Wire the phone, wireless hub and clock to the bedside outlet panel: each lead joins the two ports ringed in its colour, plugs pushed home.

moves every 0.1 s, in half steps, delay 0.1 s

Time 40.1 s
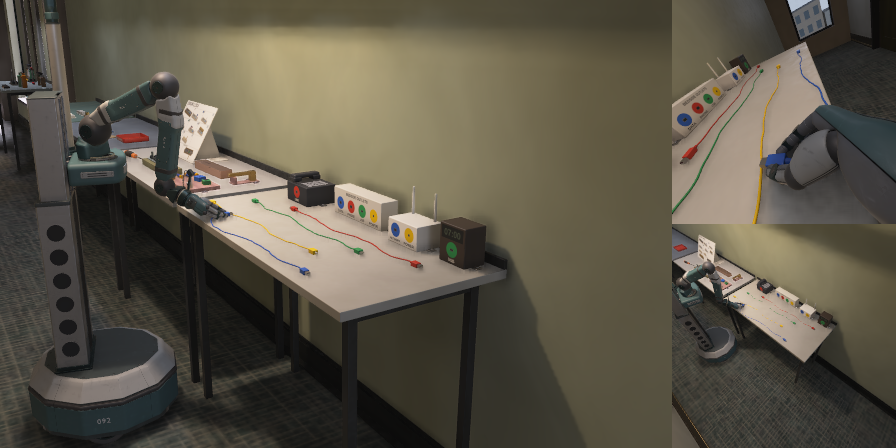C517 R398669839584542535532515406007t516531624i516561625m506544566e352558845

Ri501496499
hold
hold
R500502502t500510498i501492498
R502500502t501515496i502487496m500500499
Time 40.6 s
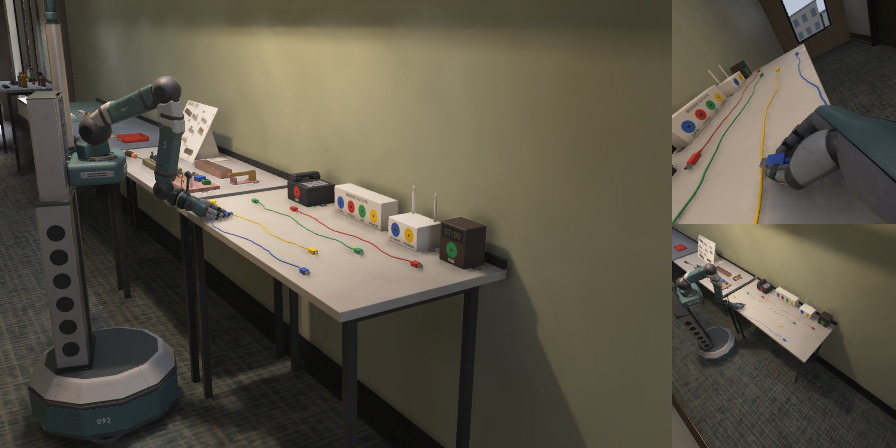C517 R397669839586538535531515406007t516531624i516560625m506544566e353560844

R515486506500498502500t501517495i502485495m500500498
R528468513500494502500t501518494i502484494
R543450521500492500500t501515495i501487495m500501498
R554438526500492500500t500509497i500492497m500501498
R563430522500492500500t500507498i501493498
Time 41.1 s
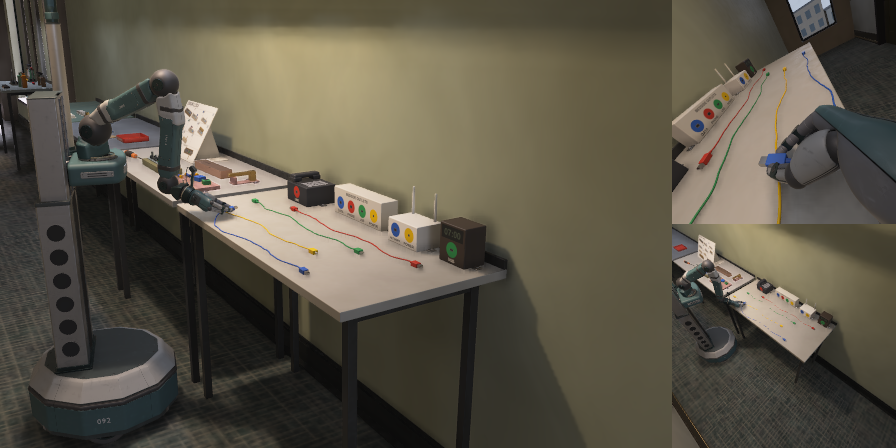C517 R403663842584539538534516407005t516532624i516560625m506545564e350553848

R569428520500492502500
R574432511500494502500
R578438498500496502500
R580452478500500504500
R580468460501504506500t500508498i501491498
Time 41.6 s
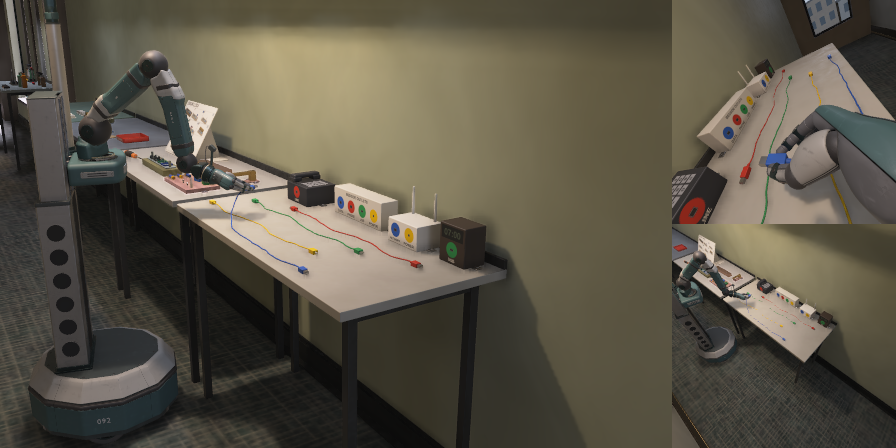C517 R422645846581540543540517410006t515532624i516561625m506545563e340538855

R578488444501506506500t501510497i502490497
R577506436500508504500t501512497i502488496
R577522440500506504500t501514496i502487495
R578534448500504504500t501515496i502485495
R578548460t501517494i502484494
